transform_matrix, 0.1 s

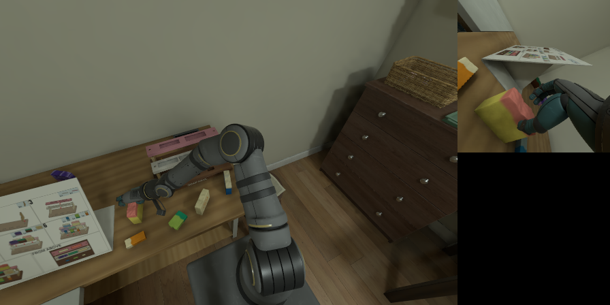R 475 321 70, 36 26 -89, 18 92 34, 43, tips 12 11 105, 20 67 105, 5 66 105. Base. Camera 12 127 735, 61 -28 -74, -41 -91 0
matrix: -0.913 0.184 0.364 0.475 0.290 0.921 0.260 0.321 -0.288 0.343 -0.894 0.070; gripper: 0.043; thumb: 0.012 0.011 0.105; index: 0.020 0.067 0.105; middle: 0.005 0.066 0.105
base: 0.000 0.000 0.000

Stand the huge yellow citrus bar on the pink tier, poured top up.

matrix: -0.912 0.184 0.365 0.478 0.290 0.921 0.260 0.324 -0.289 0.343 -0.894 0.049; gripper: 0.037; thumb: 0.013 0.015 0.104; index: 0.020 0.064 0.105; middle: 0.005 0.065 0.105
